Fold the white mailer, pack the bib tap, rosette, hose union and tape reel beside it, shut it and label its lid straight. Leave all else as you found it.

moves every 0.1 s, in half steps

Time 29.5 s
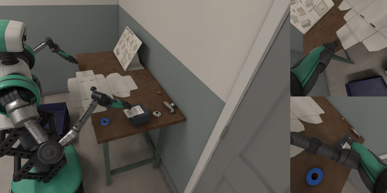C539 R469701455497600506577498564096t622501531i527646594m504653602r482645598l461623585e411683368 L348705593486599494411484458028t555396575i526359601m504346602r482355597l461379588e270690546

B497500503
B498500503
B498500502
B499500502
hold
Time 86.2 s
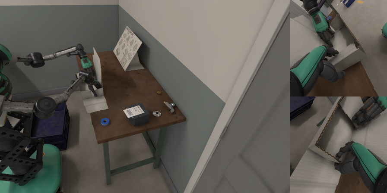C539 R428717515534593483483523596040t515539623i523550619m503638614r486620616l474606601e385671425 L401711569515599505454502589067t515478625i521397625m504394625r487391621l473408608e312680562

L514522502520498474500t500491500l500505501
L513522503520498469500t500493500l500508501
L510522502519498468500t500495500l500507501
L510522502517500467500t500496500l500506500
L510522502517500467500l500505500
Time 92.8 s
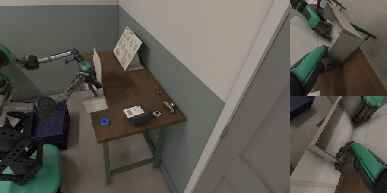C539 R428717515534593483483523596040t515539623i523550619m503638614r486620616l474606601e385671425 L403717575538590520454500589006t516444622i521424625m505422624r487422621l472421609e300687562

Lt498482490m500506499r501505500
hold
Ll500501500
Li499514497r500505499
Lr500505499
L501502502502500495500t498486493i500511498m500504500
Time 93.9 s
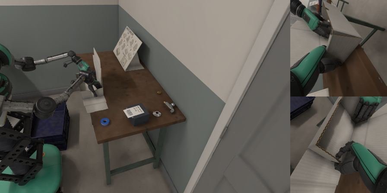C539 R428717515534593483484523596040t515539623i523550619m503639614r486620616l474606600e385671425 L404716575553581527453501588006t516446622i522426625m505424624r488423622l472421609e293690561

L496536500512502480500t501486493i499505499m499500500r500503500
L496540500t501487494
Lm500500501
Li499504500
L496540500511504490500
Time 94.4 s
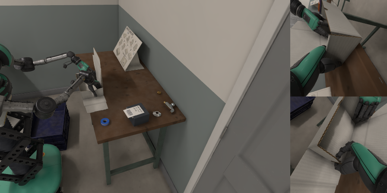C539 R428717515534593483484523596040t515539623i523550619m502639614r486620616l474606600e385671425 L404716575554579528452502588006t517445622i522425625m504423625r488423622l472421609e291691561

L496540500
Lt500488494
Ll500502500
hold
Ll500501500
hold
Lt500491496i499504499r500502499
L496536500t500497499i500501500r500501500
L495530498t500501500i500499500m500499500r500499500l500499500
L496522497t500501500i500499500m500498500r500499500
L496508497507504492500t500502500i500498500m500497500r500498500l500498500
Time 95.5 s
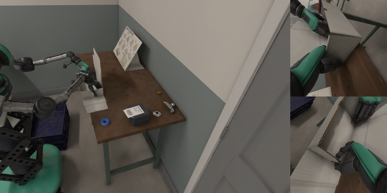C539 R428717515534593483483523596040t515539623i523550619m503639614r486620616l474606600e385671425 L404716575555579529452501588009t517447623i522424625m504422625r488421622l472421609e291691561

L495480494501502502500t500502499i500497500m500497500r500497500l500497500
L495452491495498512500t499509499i500494500m500494500r500494500l500495500
L499434489487490518500t499518500i500489500m500490500r500490500l500490500
L496438488482484523500t499530502i500485500m500485500r500487500l500488498
L495446491481478519500t499535502i499483500m500483500r500484500l500487496
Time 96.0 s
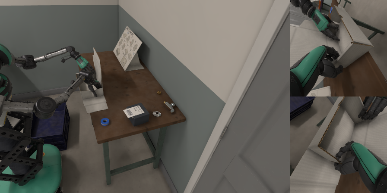C539 R428717515534593483484523596040t515539623i523550619m503638614r486620616l474606601e385671425 L402705573543587525447501585040t516465623i522412625m504410625r488410622l472409608e294686564

L495454494480474517500t499532501i499484499m500483499r500487499l500488495
L495464496480470517500t499523501i500489499m500487499r500489499
L495470496480470517500t500513500m500494499
L495480496479470515500i500500501m500500501r500498500l500498499
L493486499480470515500i500503501m500503501r500501500l499500500
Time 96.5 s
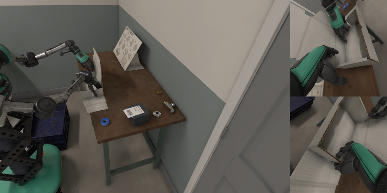C539 R428717515534593483484523596040t515539623i523550619m503638614r486620616l474606601e385671425 L400696571525595518427506568091t515500624i521395624m504392624r488394621l472399604e298683565

L489496505478470509500i500503501m500504501r500503500l500501501
L485504510477468503500i500504500m500504500r500504500l500502501
L481510512475466499500i500504500m500504500r499504500l500503502
L480510515477466498500i500504500m500504500r499504500l500503501
L483508515477466498500i500503500m500504500r500504500l500503501
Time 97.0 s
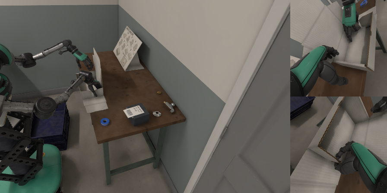C539 R428717515534593483484523596040t515539623i523550619m503638614r486620616l474606601e385671425 L395696572519598504411515543085t515500624i521401625m504398625r487400621l472402606e292685565

L485508514477466498500i500504500m500504500r500505500l500502501
L487506514475468499500i500504500m500505500r500504500l500503502
L487508514475468499500i500502500m500505500l500502501
L489506514477466498500l500501500
L490506516477466498500l500498499
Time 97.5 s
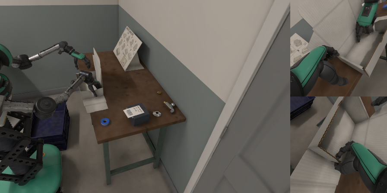C539 R428717515534593483484523596040t515539623i523550619m503638614r486620616l474606601e385671425 L391697575521597489403522512080t515501624i521406625m504405625r487405621l473407608e284688564

L491506518472470499500
L490504521470474499500
L494502528466478499500
L497496533464482500500
L500494540462486500500
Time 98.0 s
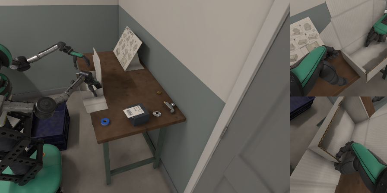C539 R428717515534593483484523596040t515539623i523550619m503638614r486620616l474606601e385671425 L389697580526591469404522484080t515501624i521406625m504406625r487405621l473407608e282691562

L504490543461486498500
L509490543461486498500
L513490543463486499500
L520494539463486499500
L530498536462486500500
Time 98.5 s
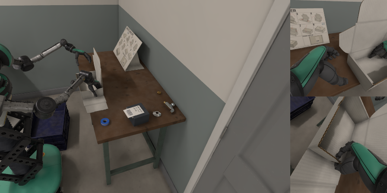C539 R428717515534593483484523596040t515539623i523550619m503638614r486620616l474606601e385671425 L391694589533576444407516466080t515501624i521406625m504406625r487405621l473407608e289690562

L550504533460486500500
L565506525463488503500
L563508497472492503500
L551504467483494502500
L528504450492496502500
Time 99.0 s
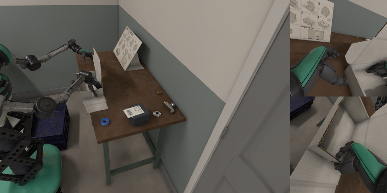C539 R428717515534593484483523596040t515539623i523550619m503638614r486620616l474606601e385671425 L404694590538558428410503456080t515501624i521406625m504406625r487405621l473407608e302687561

L507502449
L486502455
L471502461
L463502463
L464500465
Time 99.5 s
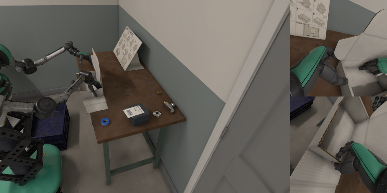C539 R428717515534593484483523596040t515539623i523550619m503638614r486620616l474606601e385671425 L400694578539558428411503454081t515501624i521404625m504406625r487405621l473407608e293694558

L475500456
L489500447i501505501
L505500444
L516502452i502506501
L512502480i502506501
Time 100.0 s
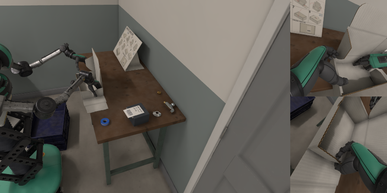C539 R428717515534593484483523596040t515539623i523550619m503638614r486620616l475606601e385671425 L397693567539558428411503454081t515501624i519403625m504406625r487405621l473407608e287698555

L500504513i503506501l499498499
L495504543502504499500i502504501
L494502559506504499500
L489502557519508497500
L479502547531510495500i500498499
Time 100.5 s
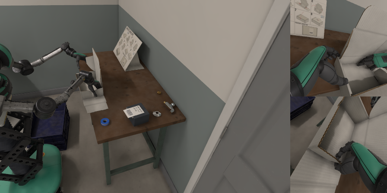C539 R428717515534593484483523596040t515539623i523550619m503638614r486620616l475606601e385671425 L395694576537561430410506457078t515501624i522410626m504406625r487405621l473408608e288695557

R501514493 L471502535538512496500i499497499
R502506495 L467500528537512497500
R502506495 L480500517524508499500
Rm501498502 L492500506i500499500
Rm499498503 L500500500502500499500
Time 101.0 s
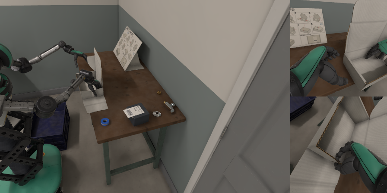C539 R428716515533593482483525595040t515539623i523550619m505638614r486620616l474606601e385671425 L389694582534575444407518467079t515501624i521407625m504406625r487405621l473408608e284693560

Rm499496504
R501510497m500494505 L502502499
Rm500491506
R498510496m501489507
R495508496491504500500
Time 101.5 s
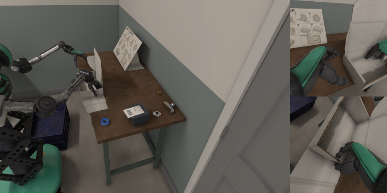C539 R428716515533593482482525595040t515539623i523550619m503638615r486620616l473606601e385670425 L389694582535575444407518467080t515501624i521406625m504406625r487405621l473408608e284693560

R492508493491508500500
R492506493m502498500
R495506494493506499500m502499499
Rm503499499
R501504497493502499500m504495502
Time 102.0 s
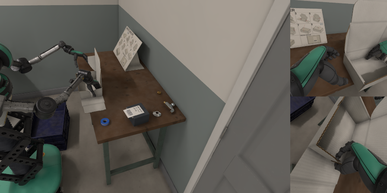C539 R426716514533592480486526596040t515539623i523550619m503639614r486620616l473606600e385671424 L389694582535575444407518467080t515501624i521406625m504406625r487405621l473408608e284693560

R501504497m504493505
Rm505493506
Rt502511496i498493496m503498503
Rt501504499i499497499m501499501l499500500
Rt500499500i500501500m500501498l500501500
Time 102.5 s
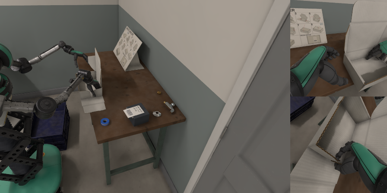C539 R426716514533592479486526595041t515539623i523550619m504639614r486620616l473607600e385671424 L389694582535575444407518467080t515501624i521406625m504406625r487405621l473408608e284693560

Rt500499500m500502497r500502499l500501499
Rt500498500i501502500m500502497r500503498l500502498
Rt500498500i501502501m501502498r500503497l500503498
Rt500488501i501509503m501496501r500503497l499506496
Rt501478502i500525506m501493500r501506494l499509493
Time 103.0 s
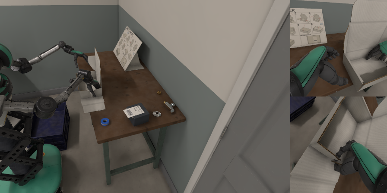C539 R426717513533592478486528595050t515534623i524555621m503642609r486624613l473611597e385671425 L389694582535575444407518467080t515501624i521406625m504406625r487405621l473408608e284693560

Rt501470502i500530506m502486500r501504495l497512489
Rt500469500i499530503m502493496r501507492l497511489
Rt500478500i499537499m501496497r500504495l498506493
Rt500479496i500544493m500500499l499504495
Rt500481493i499551483
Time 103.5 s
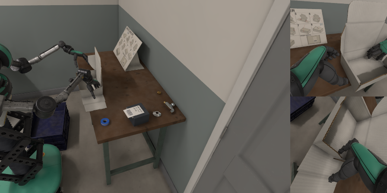C539 R426715513533592478486528595096t515493624i521586628m505631607r487631604l470624585e385670425 L389694582535575444407518467080t515501624i521406625m504406625r487405621l473408608e284693560

Rt500483492i499549477
Rt500482490i500542469
Rt501483487i501525473
Rt497489490i501508489
Rt500495494i502491508
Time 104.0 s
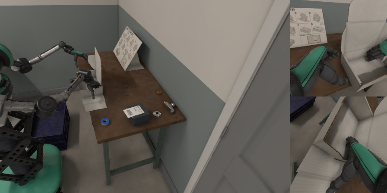C539 R426717514533592477486529595096t515465608i520645592m504630608r487631604l469625583e385671425 L390695583535575444407518467080t515501624i521406625m504406625r487405621l473408608e284693560

R499488498i501486514 Lt500505500i500495500m500495500r500496500l499494497
R500472500t501499499i501489511 Lr500495500
R498458496502502504500 L487500497507506501500l499494497
R494454492506504508500 L462498492519514502500l499494497
R489454488510508515500 L445496485530520501500
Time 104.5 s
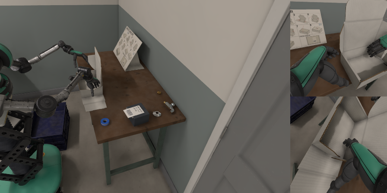C539 R426710513530593478487527595096t515464606i521630607m504630608r487631604l469625583e386669424 L387695582532578447406519472089t515506624i521401625m504401625r487400621l473405607e282693560

R481458489513510520500 L444496479532522501500
R477462494514512522500 L453496479532522501500
R470470502515512524500 L462496483533522503500
R469476500516514523500 L477494485531524504500
R469484491515514524500 L494492483528528506500
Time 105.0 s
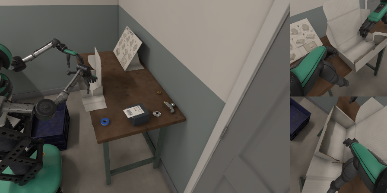C539 R418701512511599488493512599096t515464606i521630607m504631608r487631604l469625583e387671419 L375694578522591466403522496090t515506624i521401625m504401625r487400621l473404606e273690561

R474490484515516520500 L510490477526530507500
R478492484514518513500e500520460 L523492470524530508500
R483494484513524504500 L531496459522530509500
R485496480512528501500 L536498452522530509500
R489498474511528499500 L544502446524532508500
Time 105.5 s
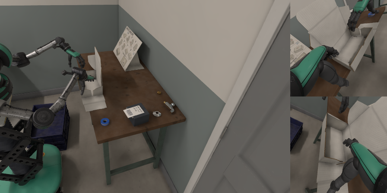C539 R413699509501600500510500599096t515464606i521630607m504630608r487631604l469625583e386676409 L380693571509598482404513526090t515506624i521401625m504401625r487400621l473404606e281684566

R494496467510528497500 L549506441524532508500
R501498459510528497500 L556512438522530507500
R508502451511528499500 L561520435517530507500
R514498461510530497500 L566532439512530505500
R520492487509532495500 L568550449506528504500
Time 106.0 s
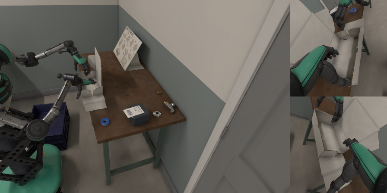C539 R414699499504600508535491593096t515464606i521630607m504630608r487631604l469625583e384682396 L394697556499600498414500552090t515506624i521401625m504401625r487400621l473404606e299683565

R526488511509532495500 L560568463503522501500
R532494522509530495500 L546586476500514500500
R539498523508526494500 L528586488
R548502523508520494500 L512572494499504498500
R554502522508514494500 L504550498501502497500
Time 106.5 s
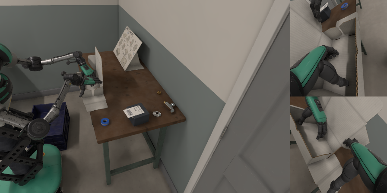C539 R423698503511598514555482581096t515464606i521630607m504630608r487631604l469625583e384683399 L404716550498600499421499562090t515506624i521401625m504401625r487400621l473404606e308687558

R549504520506512495500 L500538500
R524504508506510495500 L498530501
R487506489504510495500 L496532500
R457510468502508499500 L496534502
R434514455500506500500e484520443 Lm499498502
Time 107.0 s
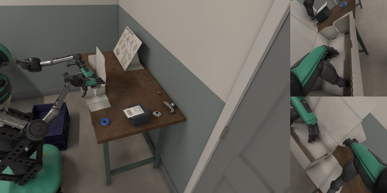C539 R426699504516597517561477576096t515464606i521630607m504630608r487631604l469625583e382685398 L405719550501600500422501562090t515507624i521401625m504402624r487400621l473404606e307689557

R434524442500506500500
R443544428500506500500 Lt500498501m499497503
R453558421500508500500
R457564421500510500500 Lt500498501m499496503
R454562429502510499500
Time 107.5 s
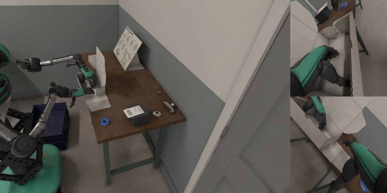C539 R410709485518597518566475571096t515464606i521630607m504631608r487631604l469625583e373691378 L405719550502600500422502562089t515506624i521401625m504403625r487400621l473404606e307689557

R452558437502510499500 Lm499495502
R448552448504516495500 Lt501498500
R442548458506524490500
R442546469509530486500 Lm499494501
R448544482510532484500
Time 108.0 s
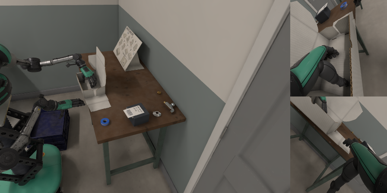C539 R396722471528594519575466557096t515464606i521630607m504630608r487631604l469625583e357696364 L405719550502600499422502562089t515506624i521401625m504402625r487400621l473404606e307689558

R468550494510528484500e445536502
R488564504509520486500e457530509 Lm499494501
R505576509507514487500e465526511
R513582511507510487500e470524516 Lt501498500
R515570512505506488500 Lt501498501m499493502
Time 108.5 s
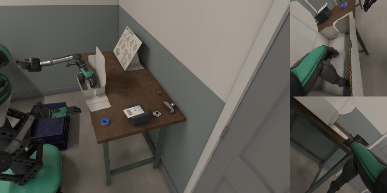C539 R392737471543588521578453540096t515464606i521630607m504630608r487631604l469625583e346704366 L405719550502600500422502562089t515506624i521401625m504402625r487400621l473404606e307689558

R519546511503504492500
R525522510
R531508513500502500500 L498536501
R540506516 Lt501498500m499492501
R544506520
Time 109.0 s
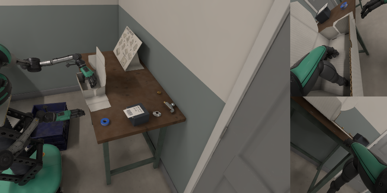C539 R398744473546586521577449538096t515464606i521630607m504630608r487631604l469625583e346706370 L405719550502600499422502562089t515505625i521401625m504402626r487400621l473404606e307689558

R538502517
R523500510 Lm499491500
hold
hold
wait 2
R504504503 Lm499491500
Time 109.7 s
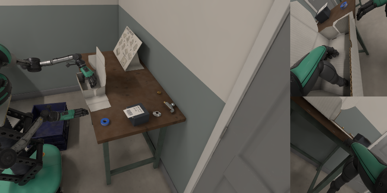C539 R403744475546586521577449538096t515464606i521630607m504630608r487631604l469625583e347707372 L405719550502600500422502562089t515505624i521401625m504401625r487400621l473403606e307689558

R505504502
Lt502498501
hold
Lm498490500
hold
Lt502499500
R502482490499496503500t500505505i500494505m500494505r500494505l501496505
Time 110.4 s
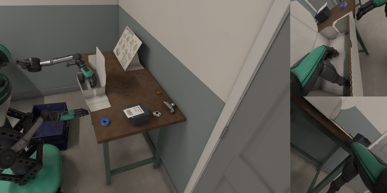C539 R403744475546586521577449538096t515464606i521630607m504630608r487631604l469625583e347707372 L405719550501600500422501562089t515505625i521401625m504401625r487400621l473403606e307689558

R498446470497486508500t500511510i500488510m500489510r500488510l502491510e525460449
R500416462495478512500t500511509i500488510m500489510r500487510l502490510e543438431
R506404472494476514500t500510506i500487509m500488509r500487509l501490510e553430441
R514404497492474515500t500506504i500488508m500487508r500488507l501490508
R524404526489472514500t500504502i500493504m500494503r500495503l500496504 Lm499489501
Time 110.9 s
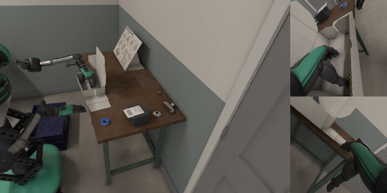C539 R402727469537590524575456550096t515476617i521614619m504616620r487615617l471613596e357694360 L405719550502600500422501562089t515505624i521401625m504401625r487400621l473403606e307689558

R535408550489470513500t500504502i500495503m500495503r500496502l500495504
R542414564489470513500t500505502l500497502
R550424571490472512500t500505502i500497501m500499500
R556434575490474512500t500508502i500492502m500495501r500499501 Lt502500500
R563442578491476509500t500502502i500501500m499499500
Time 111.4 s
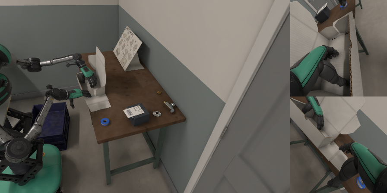C539 R412703484520595522562470572096t515486621i521605624m505608624r487609620l473604602e375686374 L405719550502600500422502562089t515505624i521401625m504401625r487400621l473403606e307689558

R565450583493478508500t500506502i500498501m500498501
R570460583493480508500t500499500i500504499m500502500l499503498e549460592
R573468581492480506500 Lm498488500
R573478573494486505500
R568492562
